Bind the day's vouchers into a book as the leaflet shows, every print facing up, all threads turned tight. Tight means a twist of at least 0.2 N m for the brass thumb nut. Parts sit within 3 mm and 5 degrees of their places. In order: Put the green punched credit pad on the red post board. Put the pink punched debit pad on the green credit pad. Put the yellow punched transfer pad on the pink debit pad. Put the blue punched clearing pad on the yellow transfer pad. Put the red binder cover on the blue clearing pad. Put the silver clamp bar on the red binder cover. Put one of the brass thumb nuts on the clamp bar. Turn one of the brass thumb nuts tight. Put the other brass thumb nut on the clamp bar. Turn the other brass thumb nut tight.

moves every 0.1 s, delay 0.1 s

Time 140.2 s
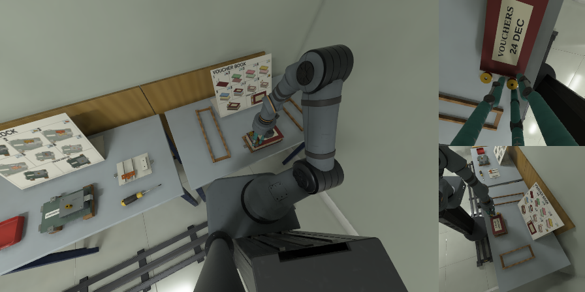C562 R552682355500600500600500491033e561556329

R500500500500523499500
R500500501500544499500
R500500501500553500500e503502496
R500500501501555500500
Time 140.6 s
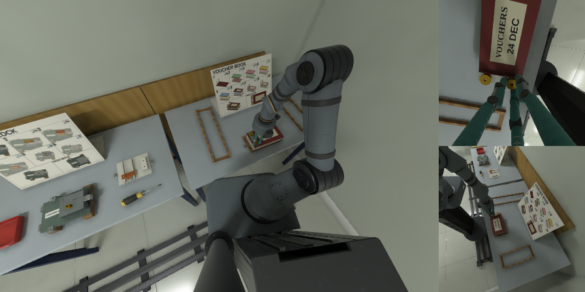C562 R552682355500600500594500466024e561556330

R500500500501554500504
R500500500500554500500
R500500500500555499500
R500500500500555499500
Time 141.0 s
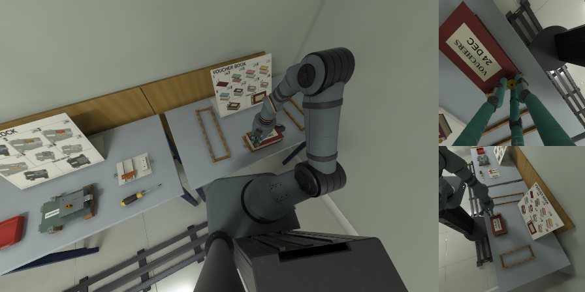C562 R552682355500600500538500407023e562557328

R500500500500554500500e502502497
R500500500500554500500
R500500500500554499500
R500500500500554499500
